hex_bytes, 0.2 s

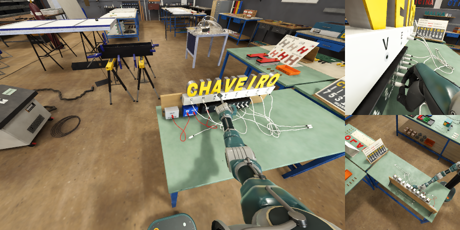R 413 618 646, 4 83 56, 97 -16 17, 1, tips 17 35 106, 18 56 108, 6 45 63, -10 43 57, -22 42 51. Base. Head -11 46. Camera 666, 0 72 70, 100 0 0

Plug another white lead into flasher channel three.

8097F57FB800800800FF68008008008008008008008008008047FF7F2800800800800800800800800
